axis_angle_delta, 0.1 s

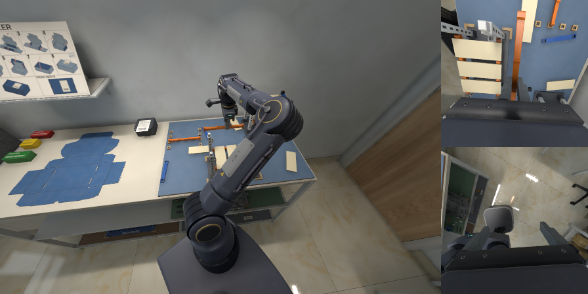R 390 -296 396, 0 0 -100, 0 -100 0, 110. L 398 505 228, 0 1 -100, 50 87 0, 11. Base. Head 53 49. Camera 20 62 726, 40 53 -75, 80 -61 0

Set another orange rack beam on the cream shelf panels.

right position: 0.0 0.0 0.0; rotation: 0.99 -0.02 -0.12 0.1
left position: 1.5 -3.5 1.3; rotation: -0.88 0.46 -0.16 0.3; gripper: 0.0
head: -0.2 0.0
